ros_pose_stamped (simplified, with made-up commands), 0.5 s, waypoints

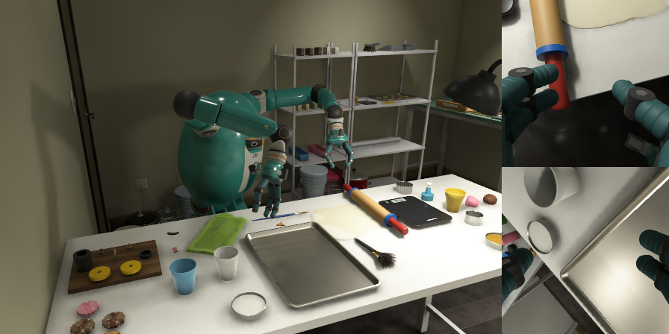R 409 -545 163, -5 -53 -85, 6 84 -53, 87, tips 0 -53 145, 12 51 146, -12 51 146. L 506 38 130, 26 -52 -82, -89 -45 0, 44, tips 0 31 146, 12 -30 146, -12 -30 147. Base. Camera 818 -1475 652, -41 85 -33, 91 42 -3
right_pose: {position: {x: 0.4090, y: -0.5446, z: 0.1627}, orientation: {x: -0.034, y: -0.960, z: 0.278, w: 0.016}}
right_gripper: {position: 0.0873}
right_thumb: {thumb_x: 0.0000, thumb_y: -0.0530, thumb_z: 0.1454}
right_index: {index_x: 0.0115, index_y: 0.0515, index_z: 0.1464}
right_middle: {middle_x: -0.0115, middle_y: 0.0514, middle_z: 0.1465}
left_pose: {position: {x: 0.5059, y: 0.0380, z: 0.1298}, orientation: {x: 0.810, y: -0.501, z: 0.259, w: 0.158}}
left_gripper: {position: 0.0441}
left_thumb: {thumb_x: 0.0000, thumb_y: 0.0313, thumb_z: 0.1456}
left_index: {index_x: 0.0115, index_y: -0.0295, index_z: 0.1464}
left_middle: {middle_x: -0.0115, middle_y: -0.0303, middle_z: 0.1468}
base: {forward: 0.0000, left: 0.0000, turn_left: 0.000}

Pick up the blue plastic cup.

right_pose: {position: {x: 0.3263, y: -0.6339, z: 0.1619}, orientation: {x: 0.223, y: -0.910, z: 0.320, w: 0.142}}
right_gripper: {position: 0.0877}
right_thumb: {thumb_x: 0.0000, thumb_y: -0.0532, thumb_z: 0.1454}
right_index: {index_x: 0.0115, index_y: 0.0519, index_z: 0.1464}
right_middle: {middle_x: -0.0115, middle_y: 0.0518, middle_z: 0.1464}
left_pose: {position: {x: 0.5061, y: 0.0380, z: 0.1293}, orientation: {x: 0.811, y: -0.501, z: 0.259, w: 0.158}}
left_gripper: {position: 0.0443}
left_thumb: {thumb_x: 0.0000, thumb_y: 0.0315, thumb_z: 0.1456}
left_index: {index_x: 0.0115, index_y: -0.0296, index_z: 0.1463}
left_middle: {middle_x: -0.0115, middle_y: -0.0310, middle_z: 0.1460}
base: {forward: 0.0001, left: -0.0002, turn_left: 0.000}
